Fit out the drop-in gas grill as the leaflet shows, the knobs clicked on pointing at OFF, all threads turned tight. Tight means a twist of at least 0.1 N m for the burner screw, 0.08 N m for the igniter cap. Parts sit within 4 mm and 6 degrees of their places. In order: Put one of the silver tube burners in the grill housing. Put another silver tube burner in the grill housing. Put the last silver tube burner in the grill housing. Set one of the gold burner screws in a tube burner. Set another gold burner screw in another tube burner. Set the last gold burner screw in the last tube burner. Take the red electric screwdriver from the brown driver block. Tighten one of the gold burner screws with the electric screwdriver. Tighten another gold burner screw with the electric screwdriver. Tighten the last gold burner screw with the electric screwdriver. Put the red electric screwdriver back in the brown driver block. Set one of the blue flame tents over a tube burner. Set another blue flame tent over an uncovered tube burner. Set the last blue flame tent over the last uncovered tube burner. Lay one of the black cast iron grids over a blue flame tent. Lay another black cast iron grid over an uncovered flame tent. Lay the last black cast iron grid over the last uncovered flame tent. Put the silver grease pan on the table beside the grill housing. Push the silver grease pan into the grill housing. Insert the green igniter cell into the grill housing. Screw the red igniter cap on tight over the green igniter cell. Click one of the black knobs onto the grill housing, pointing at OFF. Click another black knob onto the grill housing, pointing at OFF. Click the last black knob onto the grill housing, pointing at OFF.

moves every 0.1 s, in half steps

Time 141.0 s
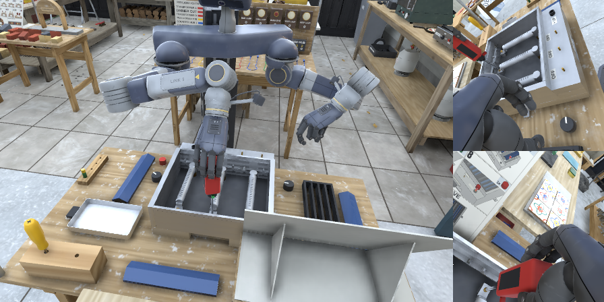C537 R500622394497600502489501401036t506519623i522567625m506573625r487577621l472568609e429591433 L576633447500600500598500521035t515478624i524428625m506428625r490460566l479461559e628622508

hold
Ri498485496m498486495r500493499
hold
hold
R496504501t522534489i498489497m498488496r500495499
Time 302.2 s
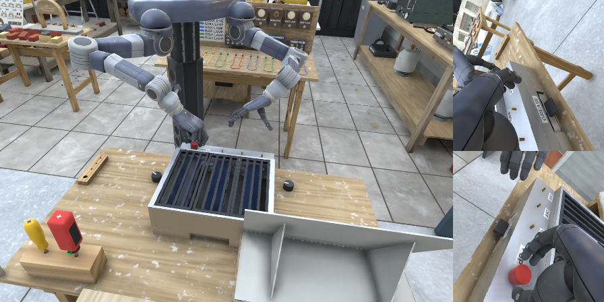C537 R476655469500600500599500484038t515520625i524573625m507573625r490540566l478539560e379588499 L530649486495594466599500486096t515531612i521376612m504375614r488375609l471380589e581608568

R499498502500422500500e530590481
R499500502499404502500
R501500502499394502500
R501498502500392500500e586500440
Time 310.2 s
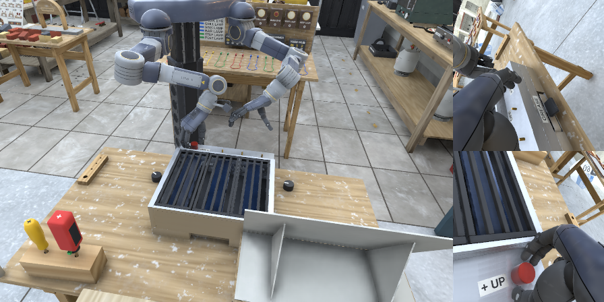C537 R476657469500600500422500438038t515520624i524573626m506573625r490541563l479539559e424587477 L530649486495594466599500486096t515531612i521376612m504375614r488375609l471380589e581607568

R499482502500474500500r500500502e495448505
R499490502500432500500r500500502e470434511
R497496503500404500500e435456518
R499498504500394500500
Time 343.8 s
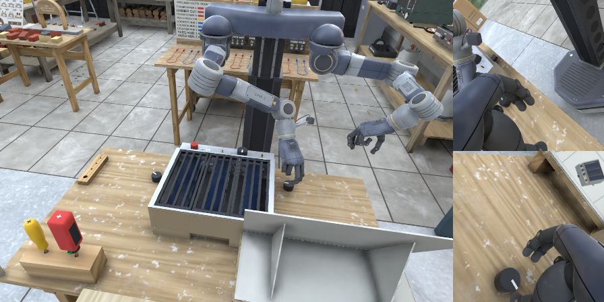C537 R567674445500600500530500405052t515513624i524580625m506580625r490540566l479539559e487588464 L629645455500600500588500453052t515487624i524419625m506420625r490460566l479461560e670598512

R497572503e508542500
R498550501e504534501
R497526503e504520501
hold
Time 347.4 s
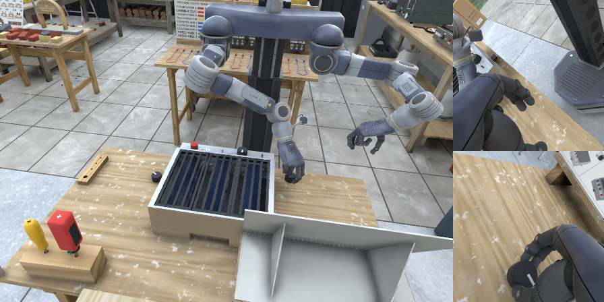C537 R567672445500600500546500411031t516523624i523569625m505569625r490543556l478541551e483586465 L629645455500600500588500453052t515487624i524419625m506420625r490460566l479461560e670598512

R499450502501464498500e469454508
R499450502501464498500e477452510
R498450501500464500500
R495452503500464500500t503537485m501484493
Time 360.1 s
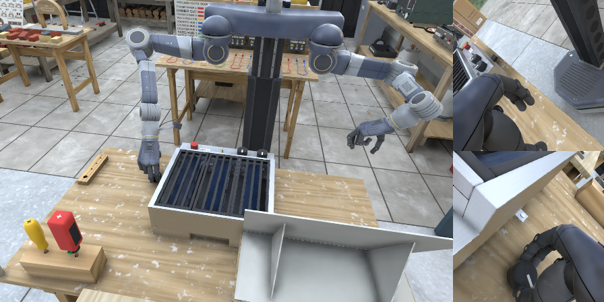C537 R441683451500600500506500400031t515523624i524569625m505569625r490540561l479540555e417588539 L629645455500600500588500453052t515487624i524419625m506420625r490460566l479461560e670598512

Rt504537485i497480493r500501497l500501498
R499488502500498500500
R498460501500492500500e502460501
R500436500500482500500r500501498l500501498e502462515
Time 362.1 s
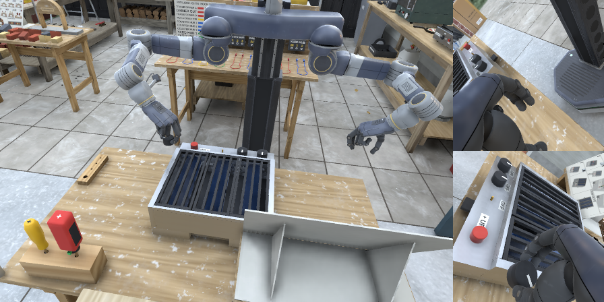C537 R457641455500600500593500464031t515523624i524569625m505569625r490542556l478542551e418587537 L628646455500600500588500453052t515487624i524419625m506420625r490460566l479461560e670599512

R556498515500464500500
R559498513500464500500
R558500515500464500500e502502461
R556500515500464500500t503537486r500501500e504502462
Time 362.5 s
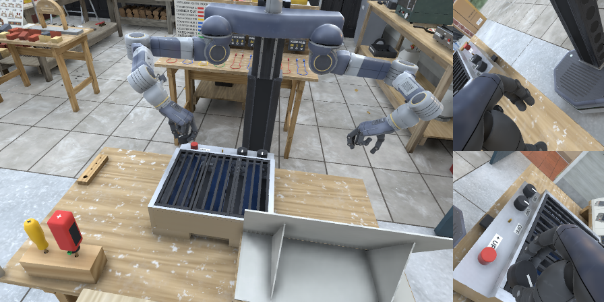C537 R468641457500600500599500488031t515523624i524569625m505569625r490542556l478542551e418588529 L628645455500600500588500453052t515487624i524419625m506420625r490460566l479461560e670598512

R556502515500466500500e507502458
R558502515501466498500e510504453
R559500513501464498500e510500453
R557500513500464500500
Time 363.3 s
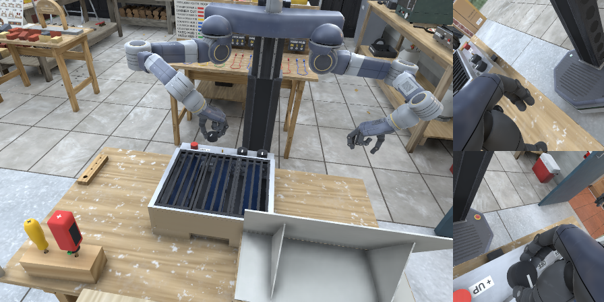C537 R495642463500600500589500545031t515523624i524569625m505569625r490543556l478542551e424589508 L629645455500600500588500453052t515487624i524419625m506420625r490460566l479461560e670598512

R546512512500466500500e526506447
R539528510501472498500e524514457
R527552507501484498500
R517560507
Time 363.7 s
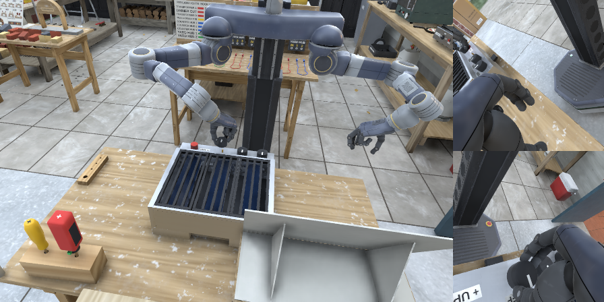C537 R503650465500600501580499560031t515523624i524569625m505569625r490543556l478542551e429592499 L629645455500600500588500453052t515487624i524419625m506420625r490460566l479461560e670599512

R507534506498500499500
R501508504
hold
hold
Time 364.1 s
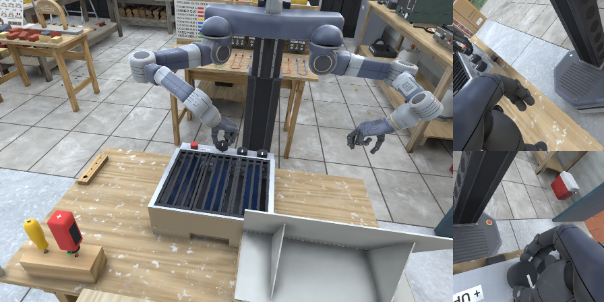C537 R503653465500600500580500560031t515523624i524569625m505569625r490543556l478542551e430595498 L629645455500600500588500453052t515487624i524419625m506420625r490460566l479461560e670598512

R498500499499504502500
R498504499501508504500
R498508501
R499510504
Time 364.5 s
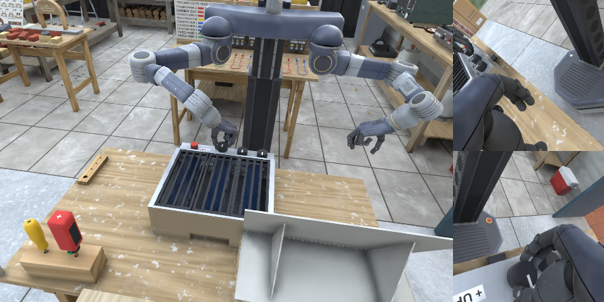C537 R503655465498600501582501557031t515523624i524569625m505569625r490543556l478542551e430595498 L629645455500600500588500453052t515487624i524419625m506420625r490460566l479461560e670598512

R499512504
R499510502
R499506502
R499502502
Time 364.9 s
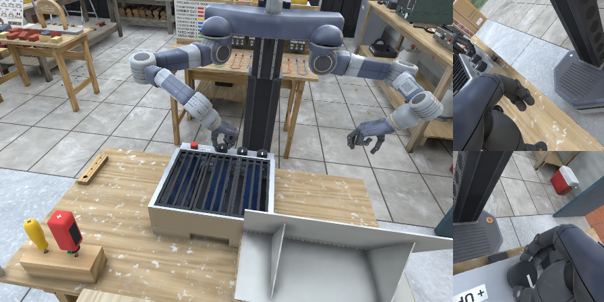C537 R503657465498600501582501557031t515523624i524569625m505569625r490543556l478542551e430596498 L629645455500600500588500453052t515487624i524419625m506420625r490460566l479461560e670598512

hold
hold
R499500502
R499504502e501492498
R499508502e500500500
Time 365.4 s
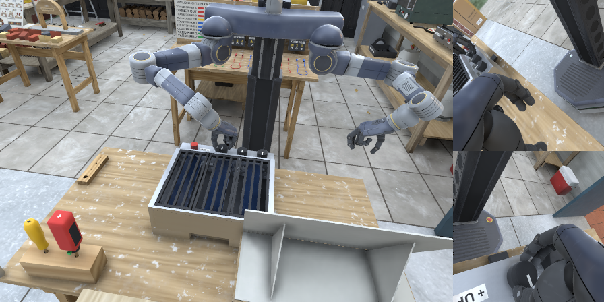C537 R503657465498600501582501557031t515523624i524569625m505569625r490543556l478542551e430596498 L629645455500600500588500453052t515487624i524419625m506420625r490460566l479461560e670598512

R499512502e500504500
R499516504
R497522503
R498520501500500500500
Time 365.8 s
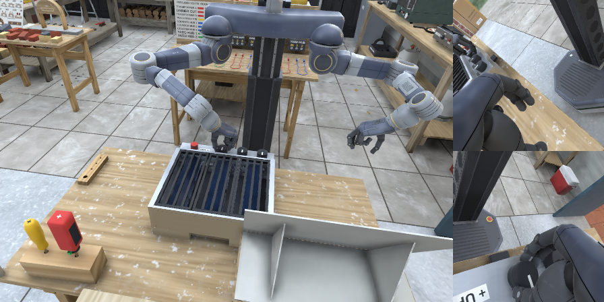C537 R503658465498600500582501557031t515522624i524568625m505568625r490543556l478542551e430596498 L629645455500600500588500453052t515487624i524419625m506420625r490460566l479461560e670598512

R498516501
R498508501
R498500501
R498494501
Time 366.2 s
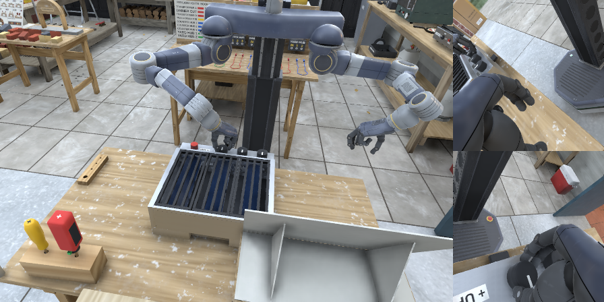C537 R503658465498600500582502557031t515522624i524568625m505568625r490543556l478542551e430596498 L629646455500600500588500453052t515487624i524419625m506420625r490460566l479461560e670598511

R498490501
R498490501
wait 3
R498494501t502520495i499489497m500490496
R499496502t500499500i500499500m500499500
R499498502t500498500i500501500m500501500
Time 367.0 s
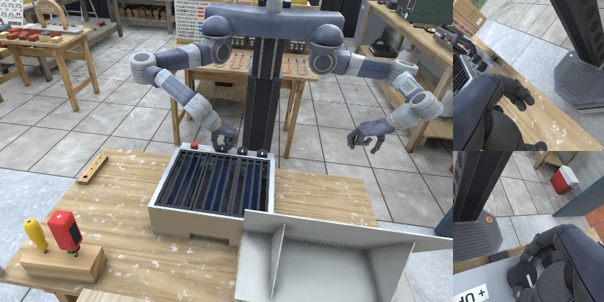C537 R503658465498600500582501557033t515522624i524569625m505569626r490543556l478542551e430597499 L629645455500600500588500453052t515487624i524419625m506420625r490460566l479461560e670598512

R498498501t500498500i500503500m500503500
Rt500498500i500504500m500504500
R498496501t500493500i500508500m500507500r500499502l500499501
R499484502t500492500i500509500m501509500r500500504l500499503
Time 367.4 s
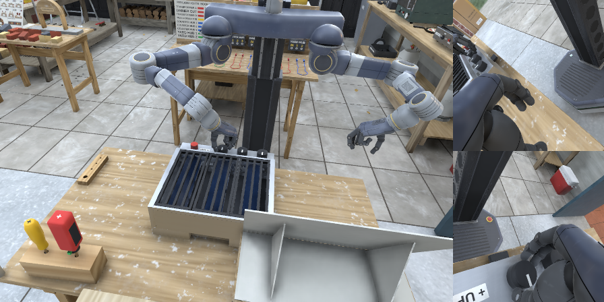C537 R503657465498600500582501557041t515518625i524574626m505574626r490543556l478541551e430596499 L629645455500600500588500453052t515487624i524419625m506420625r490460566l479461560e670598512

R499470504t500494500i500506500r500499503l500499503
R499458504t500498500r500498506l501499505e498474499
R499452502m500500499l500500503e498470499
R499468502r500500503l500500503
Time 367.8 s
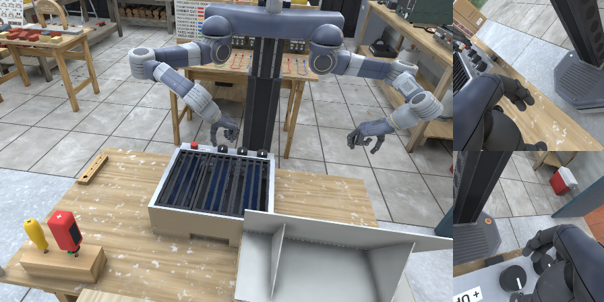C537 R503650465498600500582501557053t515513624i524580626m506581626r490541562l478540556e429592499 L629645455500600500588500453052t515487624i524419625m506420625r490460566l479461560e670598512

Rr500500502l500500502
Rr500500502
R499500502
R499494504t500496500i499504500m500505500r500500502l501500501
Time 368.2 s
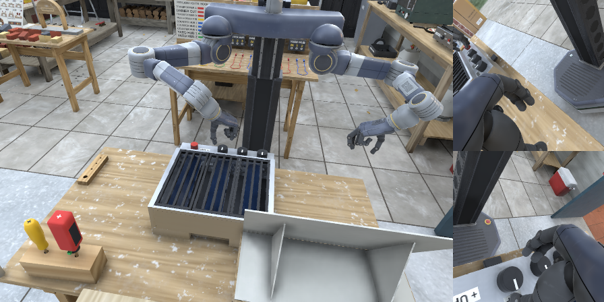C537 R503648465498600500582501557052t515513624i524580626m506580625r490540565l478540558e429591499 L629645455500600500588500453052t515487624i524419625m506420625r490460566l479461560e670598512

R498468508t500488500i499513500m500513500r500500501
R494442513t500482500i500517500m500519500l501499501e494470509 Le499500496
R488438530i500514500e488462524
R481446547
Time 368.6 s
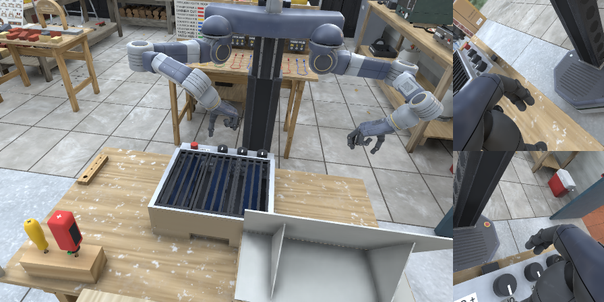C537 R502638468498600500582501557086t515496625i524597626m506598625r490540566l479539559e427586502 L629645455500600500588500453052t515487624i524419625m506420625r490460566l479461560e670598512

R477456556
R475464555
R484480537
hold
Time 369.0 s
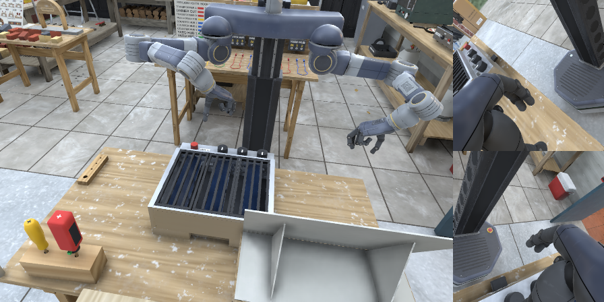C537 R497630478498600500582502557090t515494624i524599626m506600625r490540566l479539559e423583512 L629645455500600500588500453052t515487624i524419625m506420625r490460566l479461560e670598512

hold
hold
hold
hold
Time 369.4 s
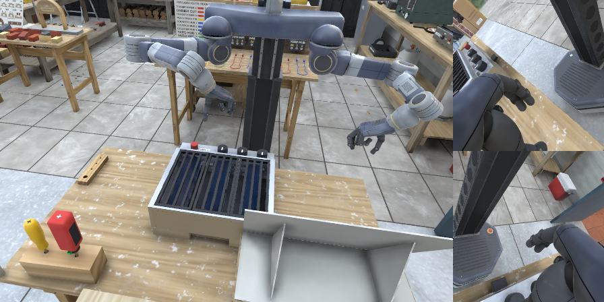C537 R497630478498600500582501557090t515494624i524599626m506600625r490540566l479539559e423583512 L629645455500600500588500453052t515487624i524419625m506420625r490460566l479461560e670598512

hold
hold
hold
hold
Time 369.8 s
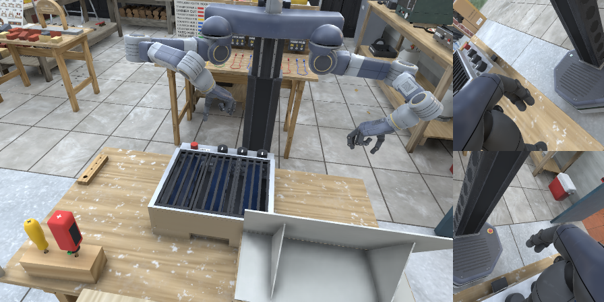C537 R497630478498600500582501557090t515494624i524599626m506600625r490540566l479539559e423583511 L629645455500600500588500453052t515487624i524419625m506420625r490460566l479461560e670598512

hold
hold
hold
hold
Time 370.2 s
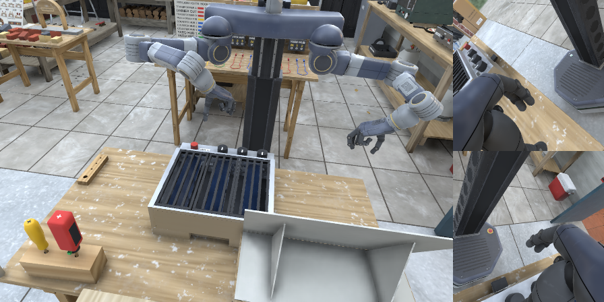C537 R497630478498600500582501557090t515494624i524599626m506600625r490540566l479539559e423583511 L629645455500600500588500453052t515487624i524419625m506420625r490460566l479461560e670598512

done
